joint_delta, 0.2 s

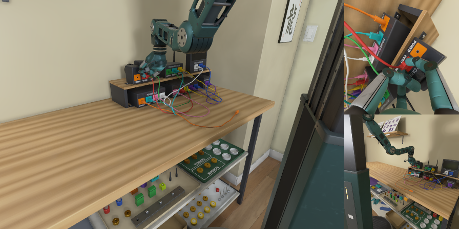R joints 39 33 70 0 -101 -14, 537 -347 149, 60 -29 -75, 67 -32 67, 27, tips 0 30 107, 16 9 152, -15 9 151. Torso joints 815. Base. Camera 61 460 370, 36 -83 -42, -92 -40 1

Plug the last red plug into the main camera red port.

R514503484510533440486t500500499i481489489m518490490 B500500500
